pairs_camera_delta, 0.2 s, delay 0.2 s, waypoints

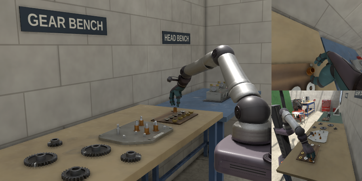R 249 85 1703, 4 99 14, -37 -12 92, 41, tips 15 19 124, 24 75 126, 6 75 125, -10 40 66, -22 39 60. Base. Camera 1241, -3 -99 -14

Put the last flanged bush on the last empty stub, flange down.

position x=+0 y=+11 z=+1 rotation rx=+0.2 ry=+0.1 rz=+0.0 grip=-9 thumb thumb_x=+0 thumb_y=+5 thumb_z=+0 index index_x=+0 index_y=-5 index_z=+0 middle middle_x=+0 middle_y=-5 middle_z=+0 ring ring_x=+0 ring_y=+0 ring_z=+0 little little_x=+1 little_y=-1 little_z=-2 | base forward=+0 left=-1 turn_left=+0.0
